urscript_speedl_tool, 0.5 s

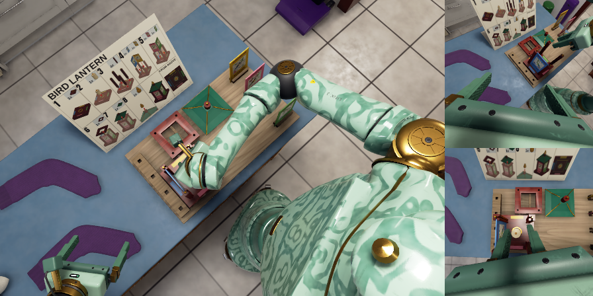R -101 832 156, -33 90 30, 57 -7 82, 34. L -283 721 -67, 8 77 63, 99 0 -12, 110. Base. Camera 1938, 0 98 22, 100 0 0

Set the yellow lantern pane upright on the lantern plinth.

speedl(in_tool([0.004, 0.161, 0.039, 0.16, -0.46, -0.52]), a=5) # right
rq_move(176) # right
speedl(in_tool([0.000, 0.000, 0.000, 0.00, 0.00, 0.00]), a=5) # left
rq_move(0) # left
set_base([0.000, 0.000, 0.000])
